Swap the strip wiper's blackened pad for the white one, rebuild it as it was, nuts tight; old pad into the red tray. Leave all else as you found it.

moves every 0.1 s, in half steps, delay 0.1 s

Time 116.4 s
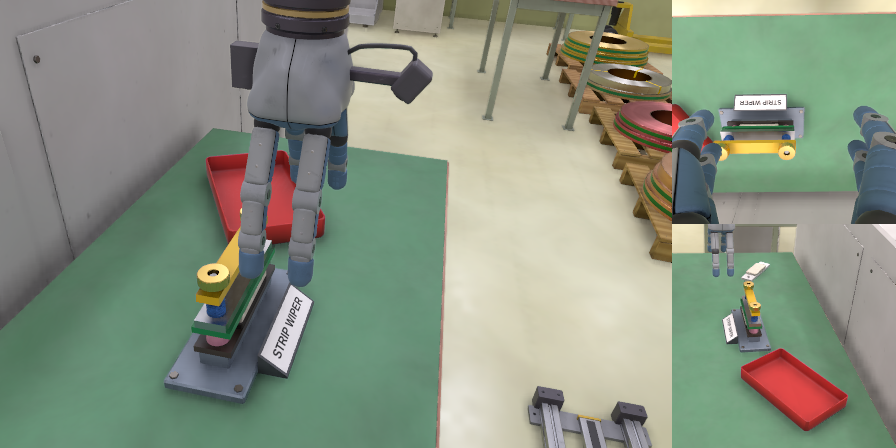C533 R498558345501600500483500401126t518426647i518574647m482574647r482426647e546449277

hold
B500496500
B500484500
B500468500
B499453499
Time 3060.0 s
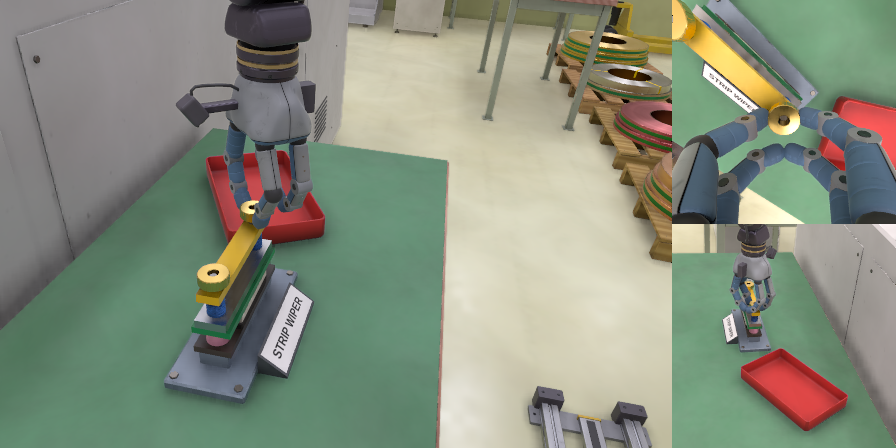C533 R487576379500600500433500574024t519480646i518520647m482506642r482493642e539456324

R487500510500390500500t499510497i500485495m500501500r500499501
R485498508502386500500t499508497i500488496m500504501r500496501
R485498506502384500500t498506498i500490497m500505502r500495502
R482500500502384500500t499506498i501492498m500506502r500494502
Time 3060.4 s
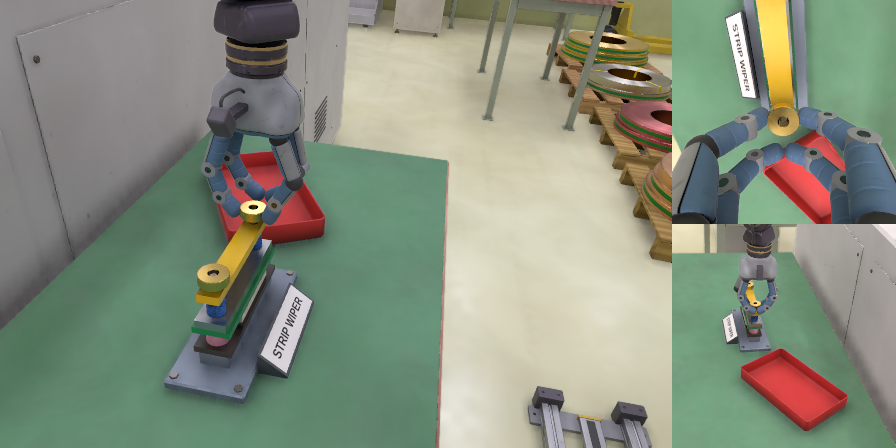C533 R484576380500600500400500506023t519480647i518520647m482509643r482490643e537458325

R482500500502384502500i501492498
R483500496500384502500t499508498i501490497m500501500r500499500
R485500492500384500500t499510497i501488496m500497499r500503499
R486500487502384500500t499512496i501485495m500494498r500506498
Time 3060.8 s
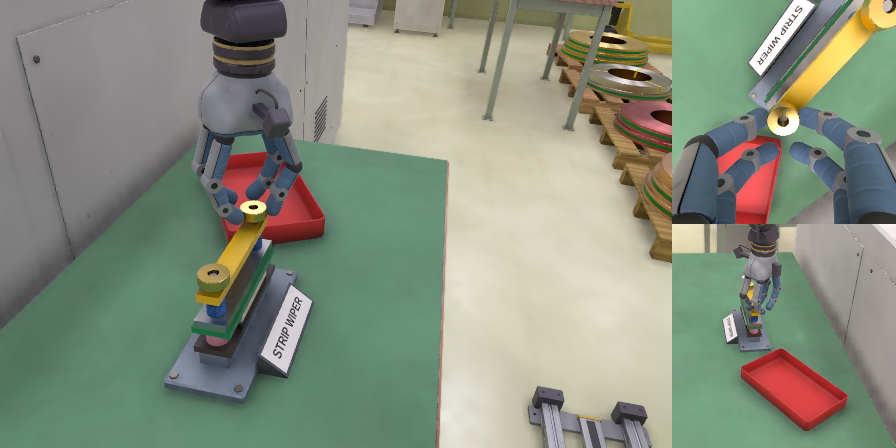C533 R480576379500600500427500432024t519480647i518520647m482512644r482487644e536458326

R490500483502384500500t500508498i501489497m500499500r500501500
R490498485502384502500t499509497i501489497
R494500483500384500500t499508497i501490497
R502500482500384500500t499507498i501492498m500504501r500496501
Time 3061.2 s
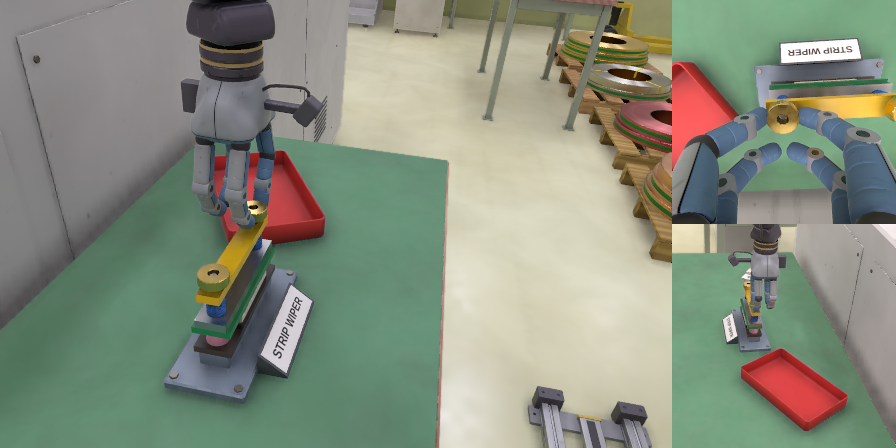C533 R479576376500600500499500400025t519479647i518520647m482510644r482489644e535458324

R502500484500396500500i501493498
R505498487500416502500t499505498i501494498m500504501r500496501
R503500492500444502500i501494498
R502500496500474500500t500506498i502494498
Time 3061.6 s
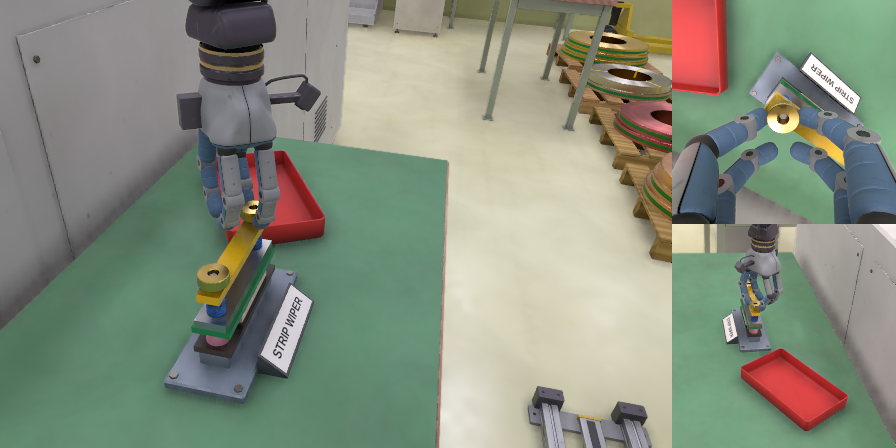C533 R480576373500600500555500417025t518479647i518520647m482514645r482485645e536457322

Rt500507498i502493498m500500501
Rt500508498i501492498m500498500r500502500
Ri502491497
R500500500500502500500t500504499i501496499m500499500r500501500
R500500500500508500500t500499500i500499500m500501500r500499500
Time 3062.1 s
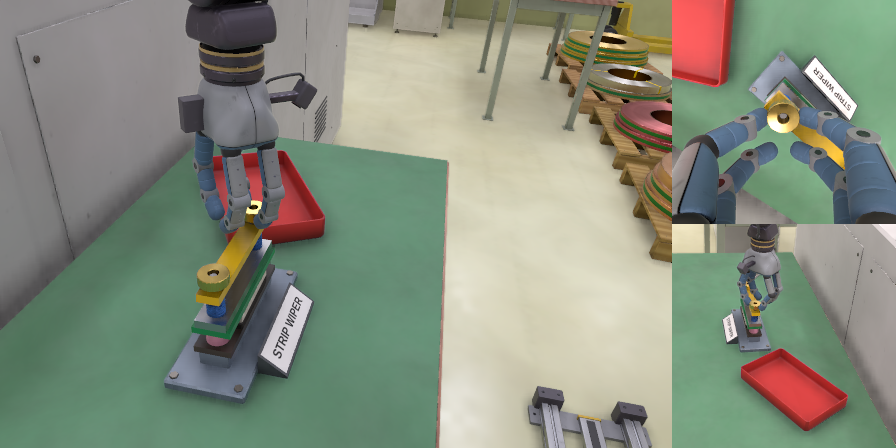C533 R480576373500600500557500418025t519479647i518520647m482513645r482486645e536457322

R498500502500520500500i500501500m500502500r500498500
R498500504500536500500t500499500m500503500r500497500
R497500508500560500500t500499500i500501500m500503500
R497500512500588500500i500502500m500503500r500497500
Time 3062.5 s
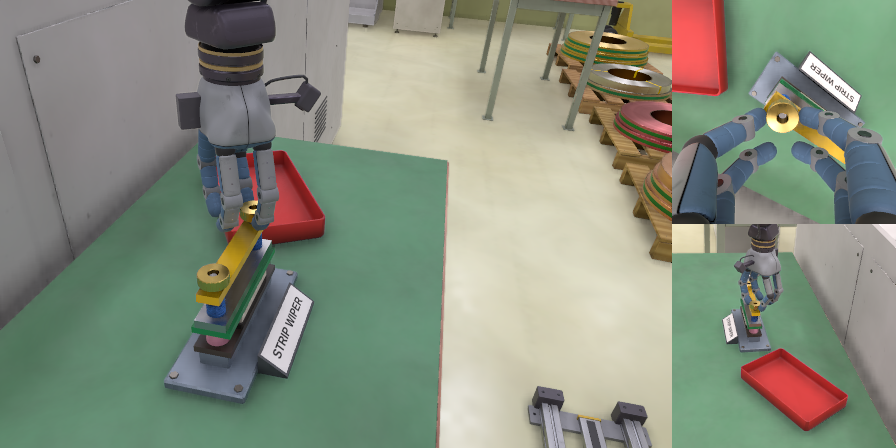C533 R479576374500600500535500407029t519477647i518522647m482516645r482484645e536457323

R498500516498606500500t500496499i500505499m500506500r500494500
R500500518498614500500t500494499i500507499m500510501r500491501
R504500518498616500500m500509501r500491501
R508502515500616498500t500498500i500503500m500507501
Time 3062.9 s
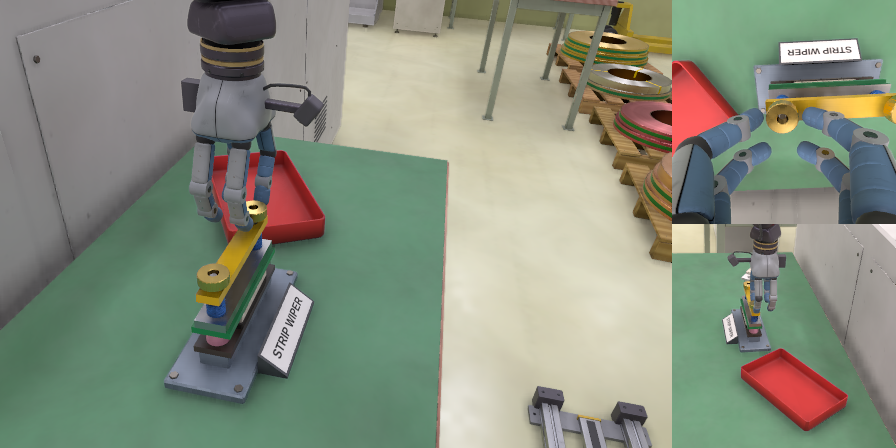C533 R479576377500600500460500408040t519472646i518527646m482524646r482476646e535458325

R512502515500616498500r500496501
R514500513500616500500
R517498508498616500500
R517500504498616500500
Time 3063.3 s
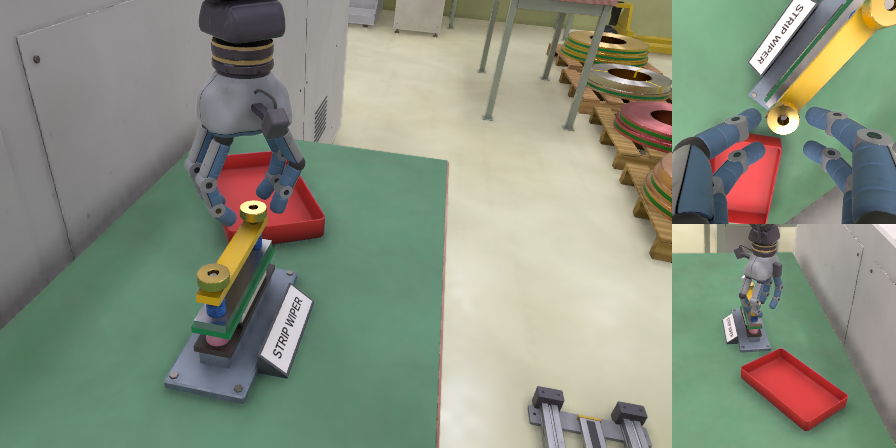C533 R482576380500600500406500466041t519472647i518528647m482527646r482472646e536458326

R516502502498616500500
R518500498500616500500
R517500494500616500500
R515500490500616500500
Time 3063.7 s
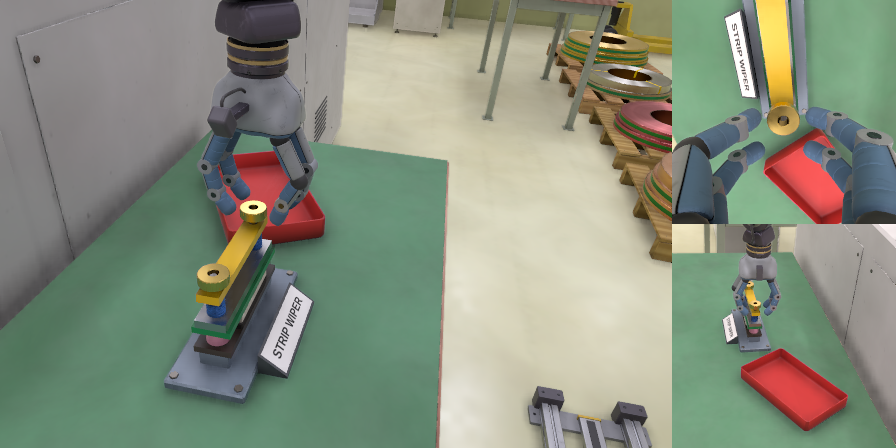C533 R485576380500600500411500545041t519472647i518528647m482527646r482472646e538457325

R513500488498616500500
R511500487498616500500
R508502485498616498500
R504500483498616498500
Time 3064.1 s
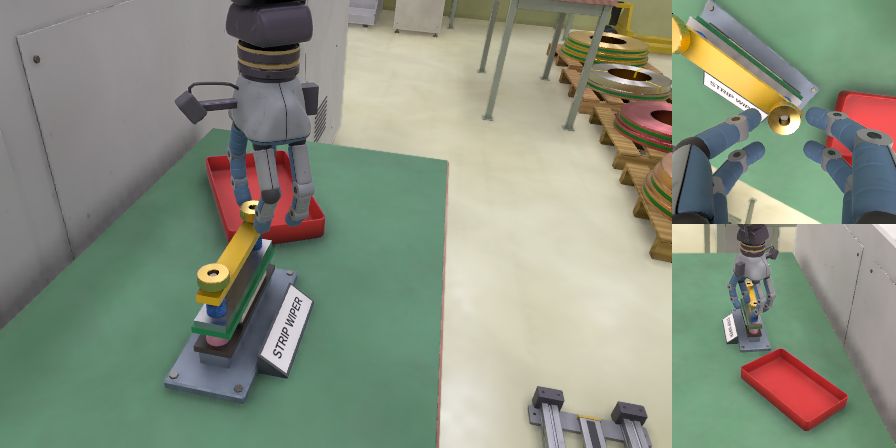C533 R488576377500600500471500596041t519472647i518528647m482527646r482472646e540456323

R500500482500616500500
R496500482500616500500
R494500483500616500500
R490500487498616500500
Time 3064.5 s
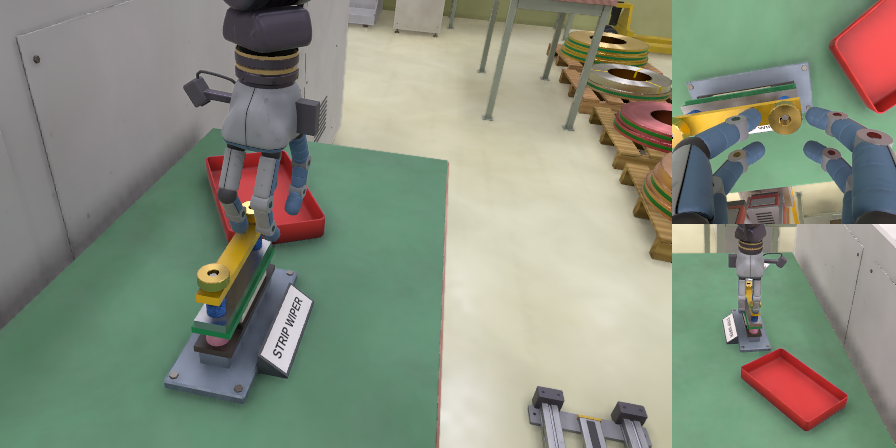C533 R487576374500600500550500587041t519472647i518528647m482527646r482472646e540455321

R486500487498616500500
R485502490498616500500
R483500494500616500500
R484500498500616500500
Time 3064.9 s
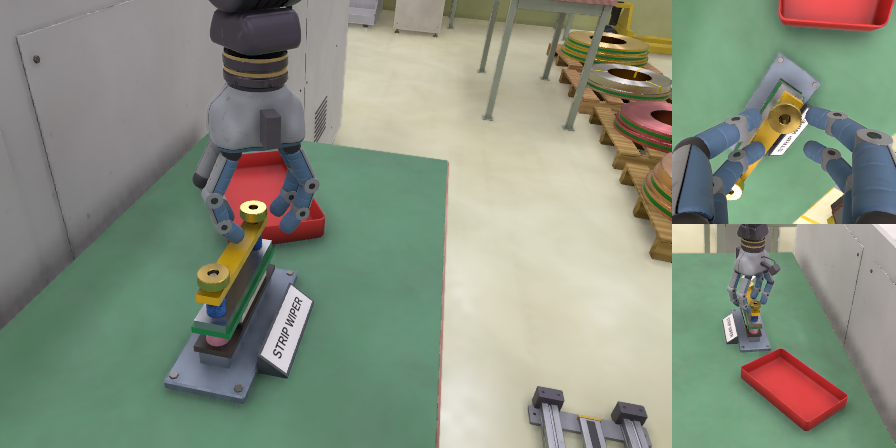C533 R484576371500600500597500524041t519472647i518528647m482527646r482472646e539455321

R482500500498616500500
R482500502498616500500
R486500504498592498500
R494500503500548498500
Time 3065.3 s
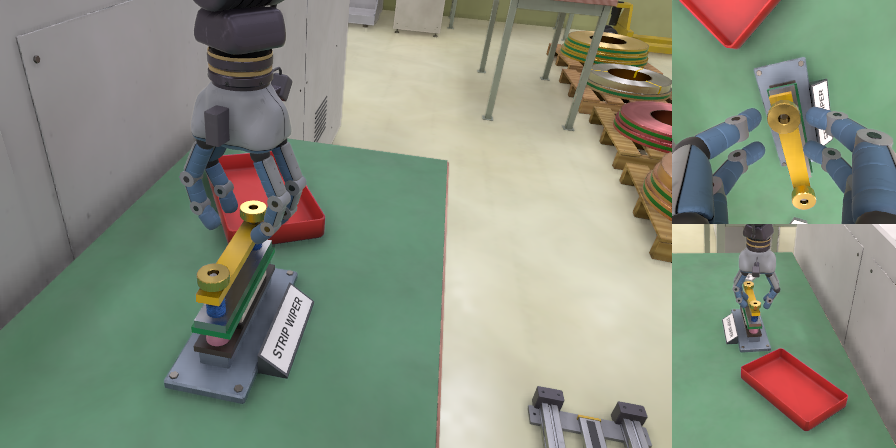C533 R481576372500600500587500450041t519472647i518528647m482527646r482472646e537456321

R500500502500514500500
R500500500
hold
Rt500503500i500497500m500497500r500503500
Rt500507500i500493500m500494500r500505500
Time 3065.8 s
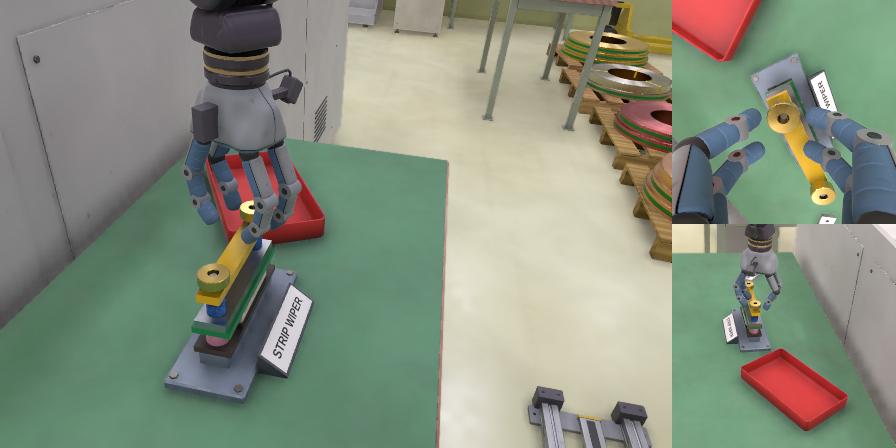C533 R481576372500600500583500445040t519472647i518528647m482527646r482472646e537456322

Rt500505500m500496500
Rt500505500m500496500r500505500
Rt500505500i500495500m500496500r500505500
Rr500505500
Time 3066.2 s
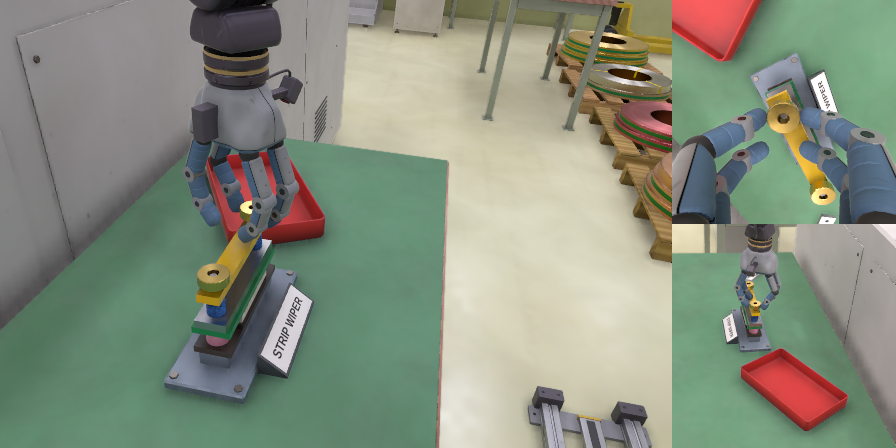C533 R481576372500600500583500445028t519478647i518522647m482522646r482478646e537456322

Rt500501500i500499500m500500501r500501500
Rt500505498i500492497m500495498r500505498
Rt500509496i500486495m500489496r500511496
Rt500512495i500482493m500485494r500515494
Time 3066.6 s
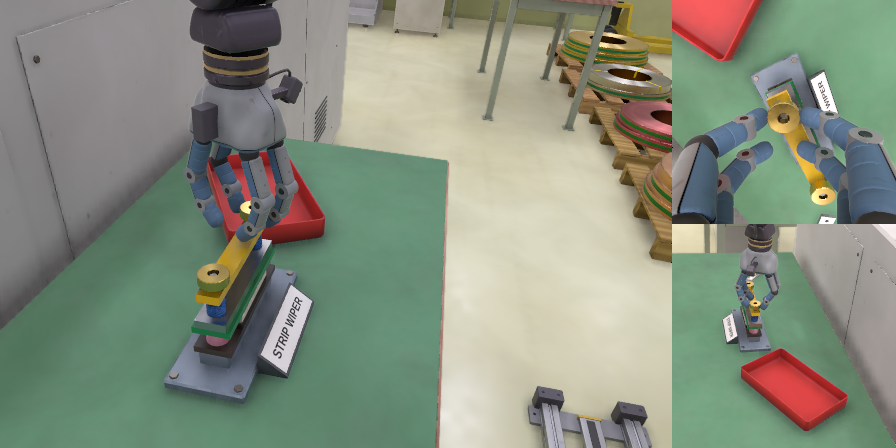C533 R481576372500600500583500445026t519479647i518521647m482519646r482482646e537456322

R502500500500496500500i500483494m500489496r500511496
R502500500500486500500t500513496i500482494m500493498r500507498
R504500498500470500500
R508500497500450500500
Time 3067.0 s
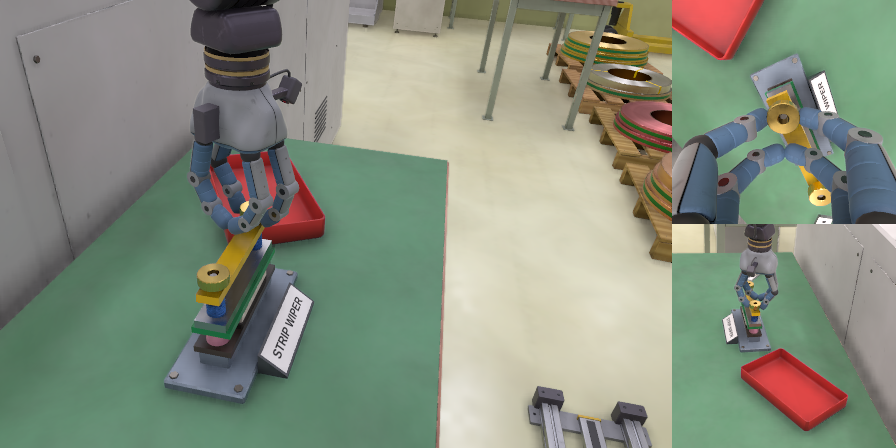C533 R481577372500600500587500450024t519480646i518520646m482507642r482494642e537456321

R512498497502426500500
R516500498502402500500t499510496i500485495m500501500r500499500
R516500500500388500500t499509497i500487496m500502501r500498501
R516500502500382500500t499508497i500489496m500504501r500496501
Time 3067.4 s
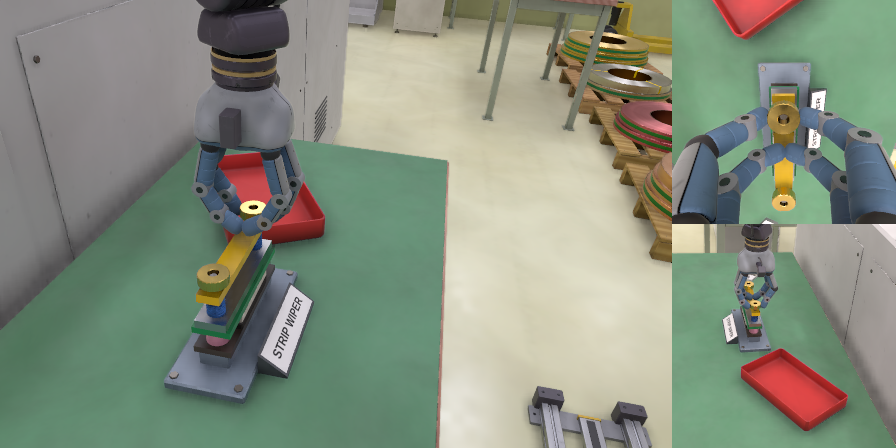C533 R484576372500600500600500504024t519480647i518520646m482508642r482493642e538455321

R517498506500380500500t499507498i500490497
R515498510502380502500m500503501
R512500515500382502500t500509498i500486496m500499500r500501500
R508500515502382500500t500510497i500484495m500496499r500504499
